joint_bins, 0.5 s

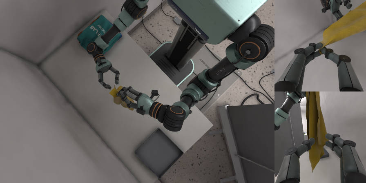R joints 12 5 63 111 -82 -17, 520 -75 329, 24 94 24, 97 -24 0, 27, tips 0 -23 145, 12 22 147, -12 21 146. L joints 22 1 119 61 -93 -68, 522 20 545, 34 -86 -38, 38 49 -78, 0, tips 0 9 144, 12 -1 145, -12 -3 143. Torso joints 942. Base. Camera 524 115 1322, -7 -7 -99, -74 67 0

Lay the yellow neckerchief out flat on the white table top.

131 118 128 119 133 129 56 128 128 128 128 128 128 128 128 128 128 128 128 128 128 128 0 128 128 128 128 128 128 128 128 128 128 128 128 128
